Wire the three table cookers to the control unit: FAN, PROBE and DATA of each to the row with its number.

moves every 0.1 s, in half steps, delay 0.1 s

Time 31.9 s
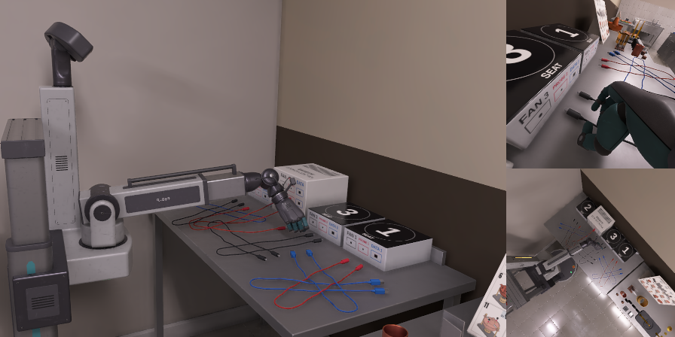C514 R550659674533592523546505411009t518528604i518567605m506536587r492531578l482532570e495616678

hold
R507504503
R515510505
R524516509
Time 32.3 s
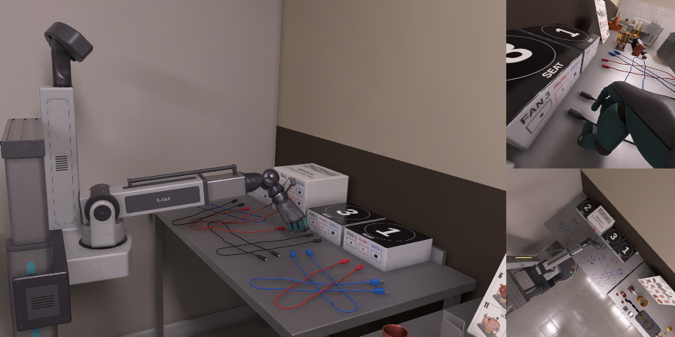C514 R550660674533592522545505411009t518528604i518567605m506536587r492531578l482532570e495617678

R529522510
R522524510
R514522507
R509520502
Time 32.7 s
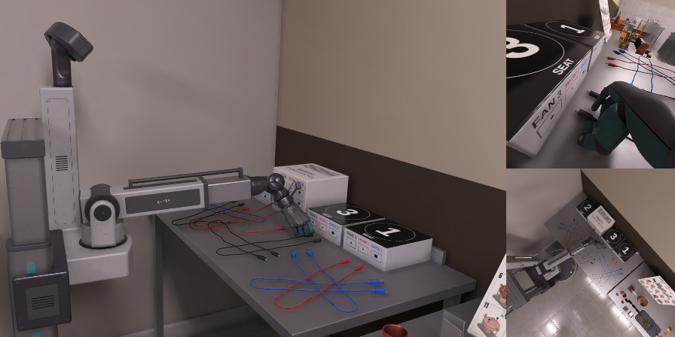C514 R556665676533592522545505411009t518528604i518567605m506536587r492531578l482532570e500620680

R506516501
hold
hold
Rt500502500i500500501
Rt500505500i500497501
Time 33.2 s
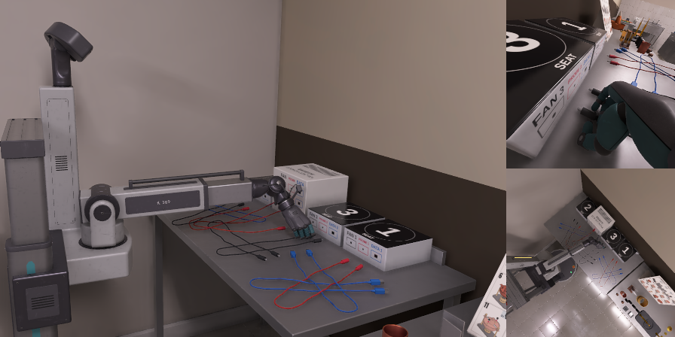C514 R557667676533592522545505411008t518528604i518566604m506536587r492531578l482532570e501623681

R502504502
Rt500504500i500496500
Ri500496500
Rt500502500i500496500
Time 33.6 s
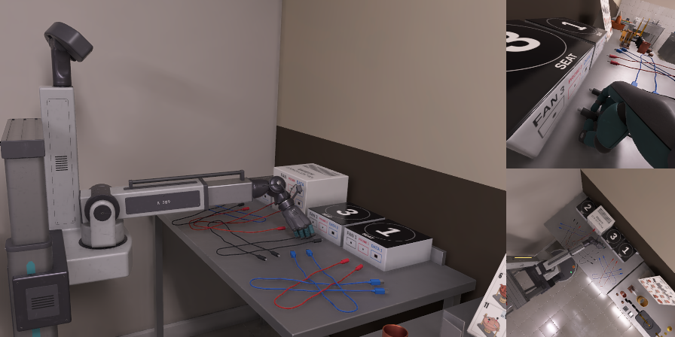C514 R557667677533592522545505411001t518533604i518562604m506536587r492531578l482532570e501623681

Rt500502500i500496500
Rt500500499i500499500
Rt501507496i502493496m500499497r500499496l501500498
Rt502513492i503488492m500498496l501499496
